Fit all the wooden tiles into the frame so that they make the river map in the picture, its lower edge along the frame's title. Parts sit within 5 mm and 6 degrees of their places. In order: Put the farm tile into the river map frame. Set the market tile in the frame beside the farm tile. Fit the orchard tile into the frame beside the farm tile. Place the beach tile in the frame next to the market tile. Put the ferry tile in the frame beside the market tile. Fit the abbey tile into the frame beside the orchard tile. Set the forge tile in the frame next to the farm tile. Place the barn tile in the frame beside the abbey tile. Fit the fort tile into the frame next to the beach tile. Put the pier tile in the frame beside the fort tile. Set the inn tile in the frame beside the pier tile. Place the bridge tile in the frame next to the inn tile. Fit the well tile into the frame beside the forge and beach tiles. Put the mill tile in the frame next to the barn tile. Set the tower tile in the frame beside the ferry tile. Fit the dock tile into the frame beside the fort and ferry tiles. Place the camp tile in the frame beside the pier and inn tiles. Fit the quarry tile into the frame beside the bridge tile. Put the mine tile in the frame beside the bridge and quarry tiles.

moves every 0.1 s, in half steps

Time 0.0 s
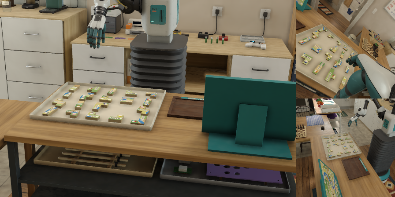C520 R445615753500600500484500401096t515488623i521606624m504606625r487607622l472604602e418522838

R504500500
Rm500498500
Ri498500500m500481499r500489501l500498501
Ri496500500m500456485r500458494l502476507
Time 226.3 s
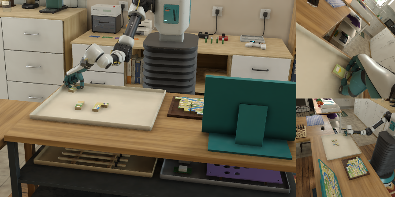C520 R414673743500600500403500524012t517527607i518566609m506543574r490540566l479539559e472640811

Rt499497499i500498498
Rt500501497i501494496m500500497r500500498l500501498
Rt500505496i502490495r500500497
Rm500500497l501500497
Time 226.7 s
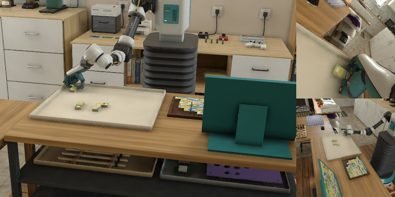C520 R414673743500600500403500524012t517526606i518565608m506543571r490540564l479540557e472640811

Rt501510496i502489496m500500497r500500497l501500498
Rm500500497r500500497l501500498
Rm500500497l500500498
Rm500500497r500500497l500500498
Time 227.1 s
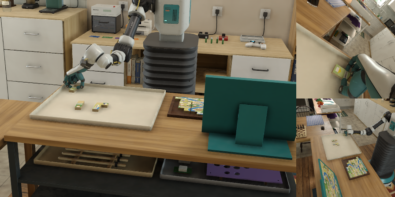C520 R414673743500600500403500524012t518527607i518565608m506544568r490540561l479540555e472640811

hold
Rm500500497r500501497l500501498
R502494501
R502484501
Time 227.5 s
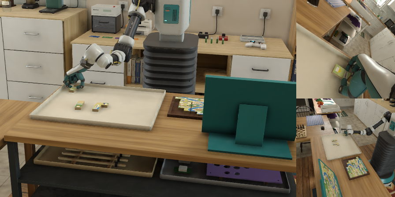C520 R414672743500600500403500524012t518527607i518565608m506544565r491541558l479540552e472640811

R504468502499498502500m500501498r499501498l500501499
R510454503499490502500
R520452501500476500500
R531460500500456500500
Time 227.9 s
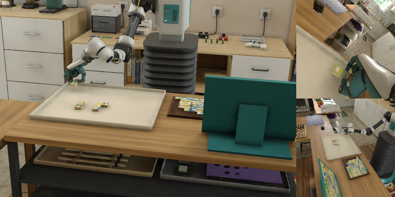C520 R416664743500600500401500513012t518527607i518565609m506545563r490542556l478541552e472640811

R540474501500442500500i501488494r500502499l500501499
R546488499500434500500
R547496497500430500500
R547500497500430500500
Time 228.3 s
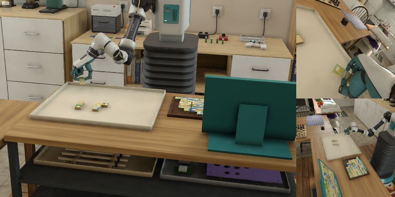C520 R424661742500600500406500467012t518527607i517565608m506545563r490543555l478542551e474646819

R546500499500430500500
R546500499500430500500
R546500499498430499500
R547500497498430499500
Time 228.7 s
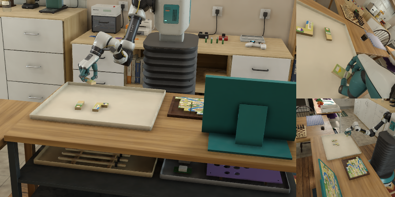C520 R433662742500600500433500426012t518527607i517565608m506545563r490543555l478542551e473650827

R547500497500430500500
R546500499500432500500
R547500500500430500500
R546500499499430497500
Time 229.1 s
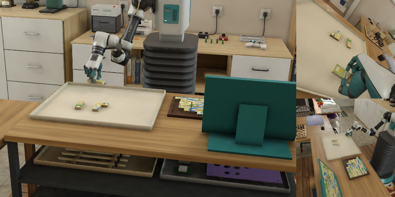C520 R442662741499600500476500403012t518527607i517565608m506545563r490543555l478542551e469651833

R547498497499430497500
R546500499501432498500
R546500499500432500500
R547500497500430500500
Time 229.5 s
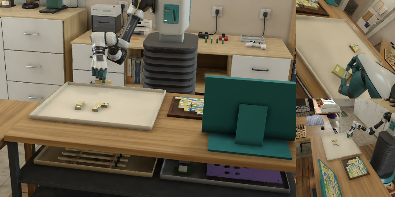C520 R451662740499600500524500403012t518527607i517565608m506545563r490543555l478542551e463649833

R547498497501430498500
R546500499501430498500
R544500498501432498500
R542500497501436498500
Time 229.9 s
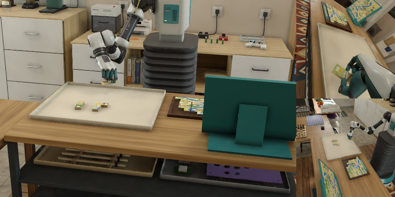C520 R459662740500600500567500425012t518527607i517565608m506545563r490543555l478542551e462646827

R534498500500450500500
R522500500498470499500
R512500502500486500500
hold
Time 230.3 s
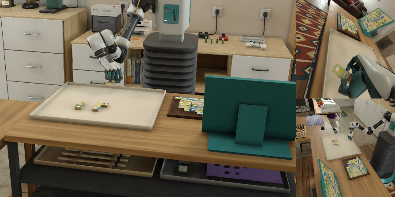C520 R463661739500600500580500440012t518527607i517565608m506545563r490543555l478542551e464644822

hold
hold
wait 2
R503498506t499509496
hold
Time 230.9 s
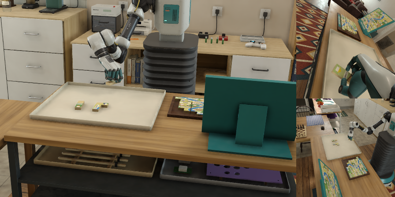C520 R463661740500600500580500440012t518527607i517565608m506545563r490543555l478542551e464644822

hold
hold
hold
B502501506
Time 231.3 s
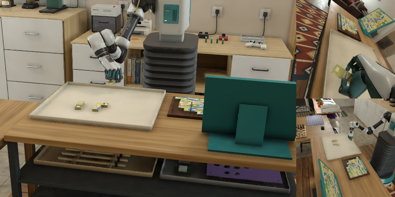C520 R463661740500600500580500440012t518527607i517565608m506545563r490543555l478542551e464644822

B506504519
B510507535
B514510549
B517513560
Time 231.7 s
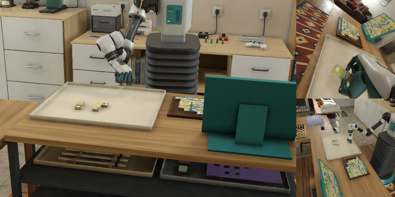C520 R481661726500600500586500449012t518527607i517565608m506545563r490543555l478542551e471644811

B519515567
B520518572
B520517570
B519514565
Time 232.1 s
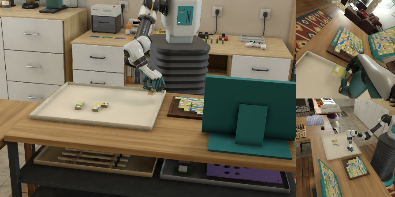C520 R517661707500600500595500469012t518527607i517565608m506545563r490543555l478542551e488643787

B516511556
B512508544
B508505530
B503502514
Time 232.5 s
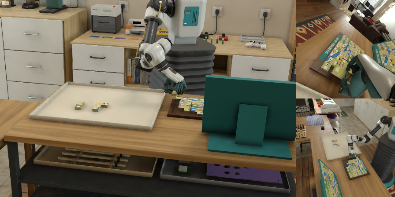C520 R538661700500600500598500480012t518527607i517565608m506545563r490543555l478542551e501643774

hold
hold
hold
hold
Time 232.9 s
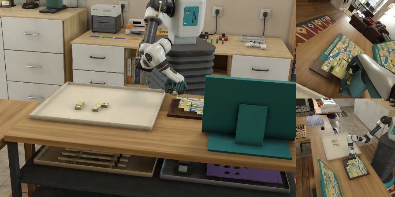C520 R538661700500600500598500480012t518527607i517565608m506545563r490543555l478542551e502643774

hold
hold
R505512503502498501500
R508522502504494502500
R510532503505492503500
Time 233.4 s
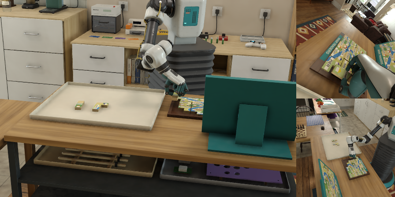C520 R539664700499600502598501483012t518527607i517565608m506545563r490543555l478542551e503643774

R510532503505492503500
R507530504
R504520502
R502514501
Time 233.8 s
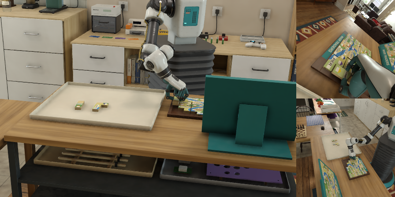C520 R540669700498600504599502486012t518527607i517565608m506545563r490543555l478542551e506644774

hold
R506504501
R509502500
R508502502
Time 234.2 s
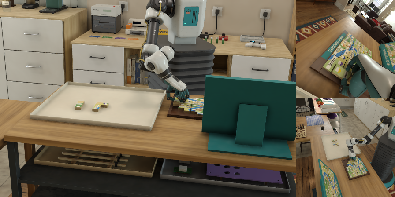C520 R541670700498600504599502485012t518527607i517565608m506545563r490543555l478542551e507644774

R504502505t499507497i502491495
Rt500502499i501497499
Rt500499500i500501500
Rt500496500i500503500
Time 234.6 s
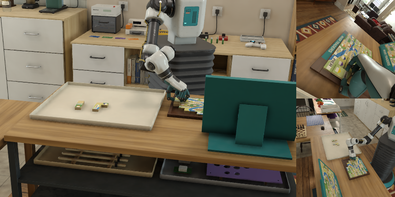C520 R541670701498600504599502485013t518527607i518565608m506545563r490543555l478542551e507644774

Rt499495500i499505500
R501500503t499497500i499505500m500499502r500499502l500499501
Rm500499506r500498504l500499503
Ri500501499m500498507r500497505l500499504
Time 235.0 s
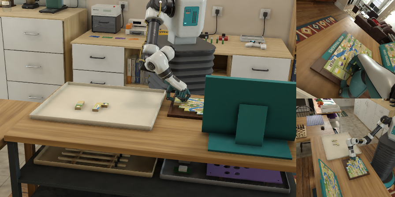C520 R541670701498600504599502486019t517523607i517571608m506543567r490542558l478541553e507644774

Rt500501499m500499507r500498506l501498506
Rm500500505r500499503
Rm500501504r500500502l500499502
Rr500500502l500500502
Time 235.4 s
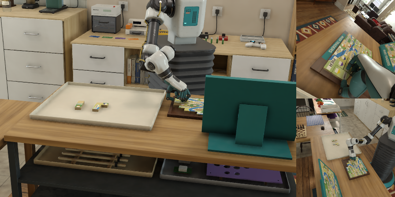C520 R541670701498600504599502485018t517523606i517570607m506543574r490540563l478540558e507644774

hold
Rr500500502
Rr500500502
hold
R502502501l501499501
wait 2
